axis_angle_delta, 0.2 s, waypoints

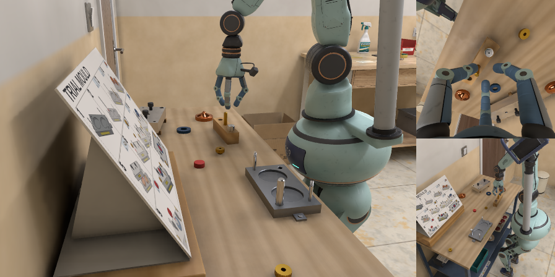R 265 -76 128, 2 1 -100, 99 12 2, 33, tips 0 -24 146, 21 12 147, -21 12 146. Base. Camera 554 994 428, -19 -91 -36, -98 20 0

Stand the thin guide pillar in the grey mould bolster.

position: 0.1 -3.2 -1.4; rotation: -0.30 0.56 -0.77 1.9; gripper: 3.3; thumb: 0.0 0.0 0.0; index: 0.0 0.0 0.0; middle: 0.0 0.0 0.0
base: 0.0 0.0 0.0
